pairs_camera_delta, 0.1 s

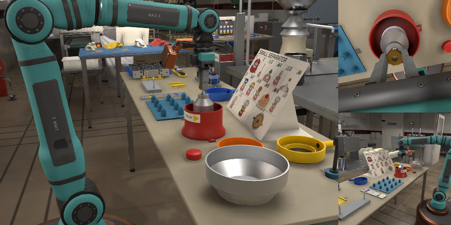R 123 -97 1208, 3 95 30, 21 29 -94, 29. Camera 445, -3 -95 -30

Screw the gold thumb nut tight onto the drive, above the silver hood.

position x=+0 y=+3 z=+1 grip=-10
